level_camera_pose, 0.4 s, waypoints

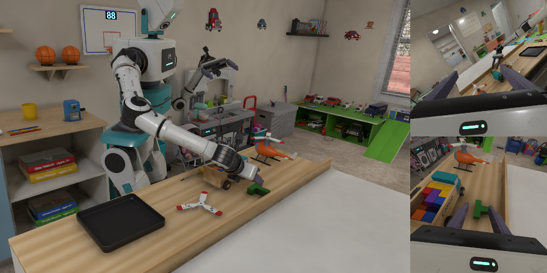R 201 510 981, 49 60 63, 79 0 -61, 59. L 104 201 1518, 32 11 -94, -91 33 -27, 128. Base. Camera 574, 2 34 94, 100 -6 0
R550628495549560563579500439059 L526550629532511406409533473128 B500500500

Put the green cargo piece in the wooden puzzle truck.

R550635496549561562578500438034
